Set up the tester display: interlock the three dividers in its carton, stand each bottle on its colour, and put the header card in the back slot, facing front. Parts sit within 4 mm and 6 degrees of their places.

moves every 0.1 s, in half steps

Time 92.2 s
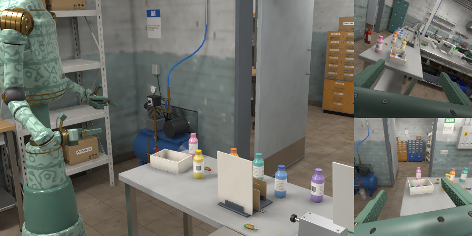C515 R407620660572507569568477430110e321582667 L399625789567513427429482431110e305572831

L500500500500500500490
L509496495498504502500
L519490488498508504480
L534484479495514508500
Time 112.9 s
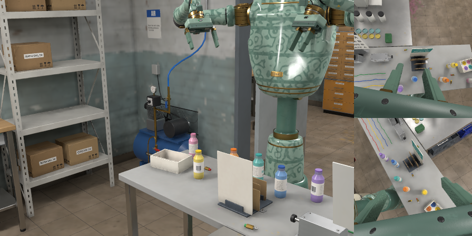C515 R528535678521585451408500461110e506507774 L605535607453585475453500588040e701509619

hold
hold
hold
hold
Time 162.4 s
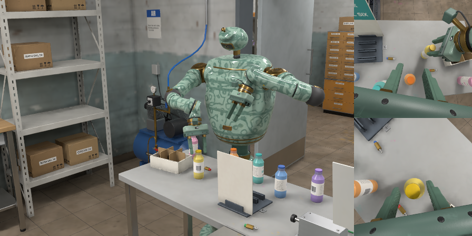C515 R519656680509592462403500477053e491609770 L557618678453585475453500588040e651594685

hold
hold
hold
R500500500500500500476
hold
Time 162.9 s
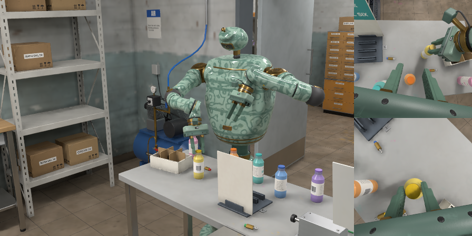C515 R519656680509592462403500477026e491609770 L557618678453585475453500588040e651594685

hold
hold
R500500502500500500494
hold
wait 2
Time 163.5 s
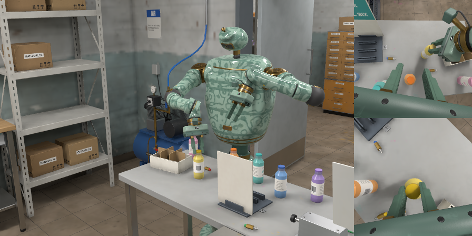C515 R519656680509592462403500477027e490609770 L557618678453585475453500588040e651594685

R500484500 L513500487500496500500
R498464502500502500500 L529504472500492498505
R496440504500506500500 L544512456502488496500
R489424509500508500500 L557522443502484496505
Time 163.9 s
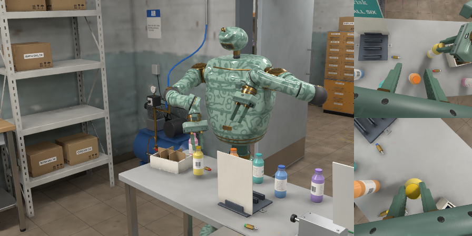C515 R519650681508592462402500479026e489605769 L563619673456586473449500586045e656594687

R476414518500512500500 L568530434505476494500
R463414529500516502500 L573534428505472492503
R448428539500516502500 L573538426505470492500
R435444548500516500500 L573538428507470493500
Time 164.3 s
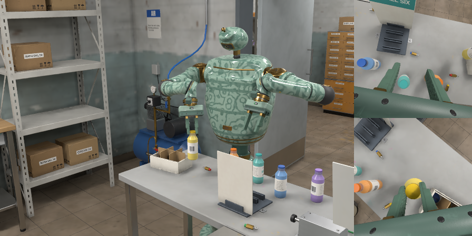C515 R513634685504592461401499488027e481596773 L576625659464588470435500576052e665594691

R426462558500518500500 L575540429507468493500
R422476561500518500500e444496559 L573540430507468495500
R420488563502518500500e448504562 L570542432507470495500
R422494563502516502500 L568544434505474494500
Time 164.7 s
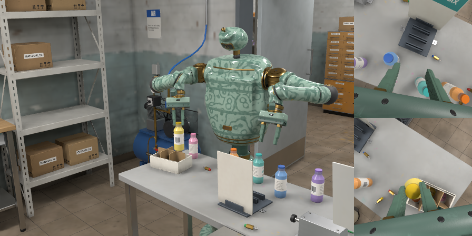C515 R497627697499592460400499501026e469594786 L592634643475591467419499559052e670595694

R431500556500514502500 L555542447504480496500
R441506547500510500500 L544536458502484498500
R461514533500506500500 L529530472502490498500
R478516518500504500500 L515524485500494498500
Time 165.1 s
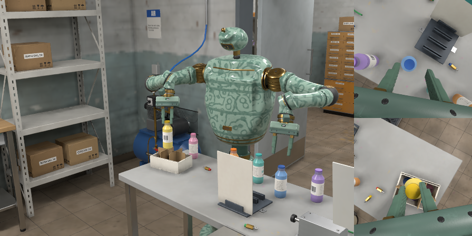C515 R483628709495592460401499511026e462595797 L604644632482593468411499546052e670596694

R491512507 L507514495500496498500
R498504504
hold
hold
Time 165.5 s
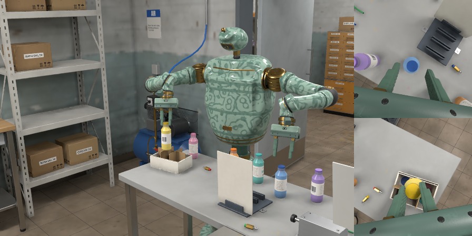C515 R481630710494592461401499512026e462596798 L604646631484593468411500545052e670597694

hold
hold
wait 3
R506514505 L500512498
R511534509500500498500 L498528496
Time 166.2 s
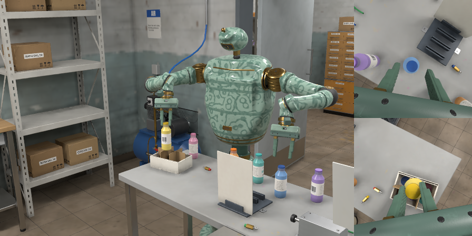C515 R482631710494592461401499511026e462597798 L604647631484593468411500545052e670597694

R507554507 L499542494
R504564504 L499546494
R502568502 L496540496
R502562502 L498528498500500500495
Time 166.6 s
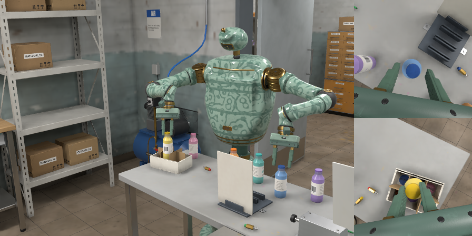C515 R483645711495592461401500512026e462605800 L604656629484593468411500545052e668600694

R502550502 L500514498
R500536502 L502504500498500500475
R500524500
R500518502 L502500502
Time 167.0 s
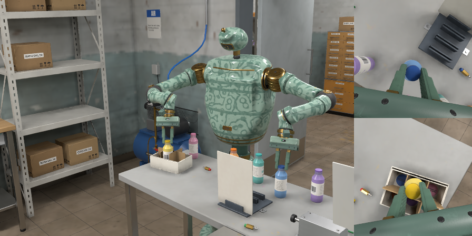C515 R482654711495592461401500512026e463609801 L604658629484593467411500545027e668601694

R502510502
R500502500500500500517 L500500500500500500494
hold
R500502500
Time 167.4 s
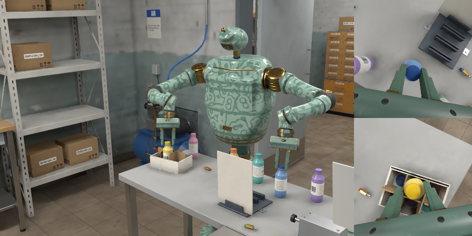C515 R482655711495592461401500512043e463610801 L604658629484593467411500545027e668601694

hold
hold
hold
R502480502 L495482506500502500500
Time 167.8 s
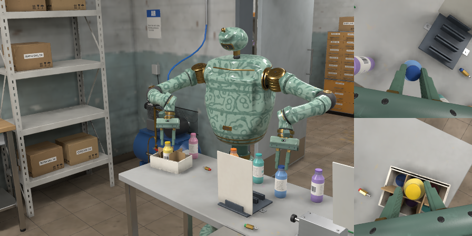C515 R482655711495592461401500512043e463610801 L604658629484593467411500545027e668601694

R500460502 L485464513500504500500
R497440508500504500500 L461454529500508502500
R494430520500508500500 L438454547500512502500
R486430545500514500500 L420458557500514500500
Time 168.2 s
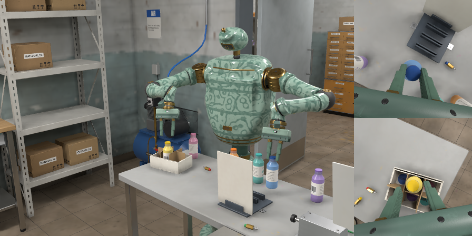C515 R482644712494592461401500514043e461604802 L596650635482593468413500550027e666600692

R478440570502522500500 L414462562500516500500
R472452586502526500500 L410466566500520500500
R471462594502528498500 L412468566500522500500e450492477
R471468596502528498500e481486579 L410470566500522500500
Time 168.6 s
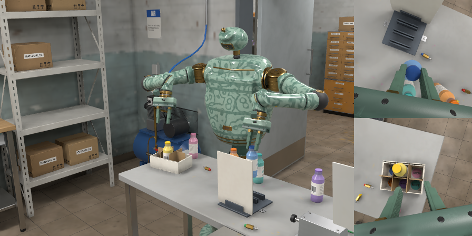C515 R476632732487592463406500535043e456598815 L574642650477593472423500563027e657599688

R471474594504526498500e487490573 L410470564498522502500
R477482580504520500500e490488567 L412472564498524502500
R482488565502514500500 L412470566500524500500
R488496547502510500500 L412470566500524500500
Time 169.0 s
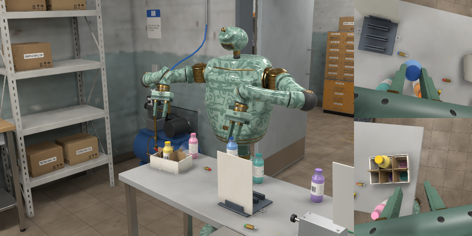C515 R471628748482592466412500547043e453595830 L554636664473593476435501576027e642598683

R489502531502506498500 L410470566500524500500
R494502518 L410472566500524502500
R499500506500502500500 L412470564500524502500
L412470566500524502500
